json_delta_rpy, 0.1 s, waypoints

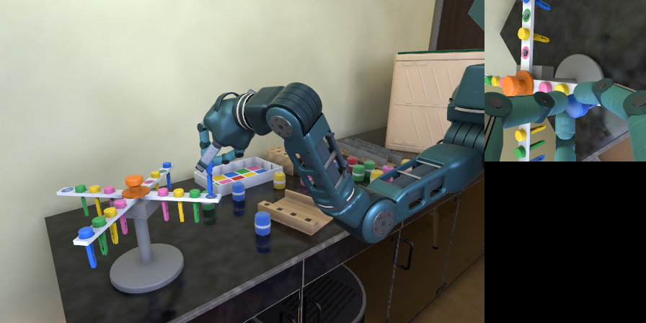R 273 565 283, 67 23 -71, -67 -23 -70, 12, tips 0 -6 146, 16 9 151, -16 9 151. Base. Camera -303 754 475, 86 -40 -32, -43 -90 -4

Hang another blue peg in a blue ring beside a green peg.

{"arm": {"position": {"x": -0.7, "y": -0.5, "z": -5.8}, "rotation": {"roll": 0.2, "pitch": -0.4, "yaw": -1.0}, "grip": 0.00, "thumb": {"thumb_x": 0.0, "thumb_y": -0.1, "thumb_z": 0.1}, "index": {"index_x": -15.9, "index_y": -9.0, "index_z": -9.0}, "middle": {"middle_x": 14.9, "middle_y": -8.9, "middle_z": -8.0}}}
